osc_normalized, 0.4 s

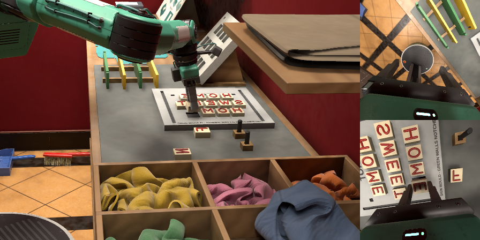R 473 -452 66, 17 -10 -98, -47 -88 0, 41. L 359 83 284, 0 0 -100, 17 -99 0, 110. Base. Camera -551 -1678 636, 58 73 -37, 79 -61 4

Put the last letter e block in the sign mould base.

[0.013, 0.001, -0.093, 0.010, -0.010, -0.014, 0.43, 0.000, 0.000, 0.000, 0.000, 0.000, 0.000, -1.00, 0.000, 0.000, 0.000]
